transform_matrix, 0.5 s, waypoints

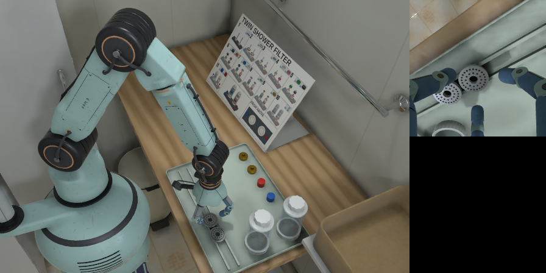R -212 -327 903, 1 0 -100, 57 -82 0, 60, tips 0 -38 146, 33 19 146, -33 18 146. Base. Camera -811 -107 1950, 63 -22 -75, -32 -95 1
matrix: 0.823 0.567 0.007 -0.212 0.567 -0.823 0.000 -0.327 0.006 0.004 -1.000 0.903; gripper: 0.060; thumb: 0.000 -0.038 0.146; index: 0.033 0.019 0.146; middle: -0.033 0.018 0.146
base: 0.000 0.000 0.000

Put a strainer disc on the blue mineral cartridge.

matrix: 0.823 0.569 -0.001 -0.221 0.569 -0.823 0.000 -0.327 -0.001 -0.001 -1.000 0.901; thumb: 0.000 -0.039 0.146; middle: -0.033 0.019 0.146
